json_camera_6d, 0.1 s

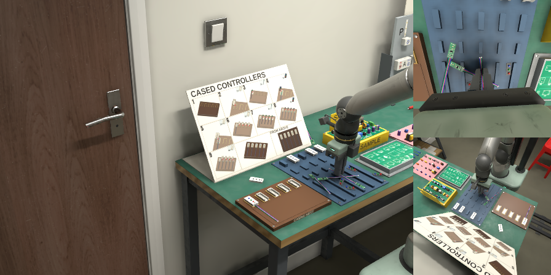R 416 105 1622, 0 84 54, 75 -36 56, 5. Camera 857, -2 -89 -45
{"arm": {"position": [0.416, 0.105, 1.622], "rotation": [-0.664, -0.405, 0.629, 0.748, -0.363, 0.555], "gripper": 0.005}}

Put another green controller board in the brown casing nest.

{"arm": {"position": [0.416, 0.102, 1.621], "rotation": [-0.664, -0.406, 0.628, 0.748, -0.364, 0.555], "gripper": 0.000}}
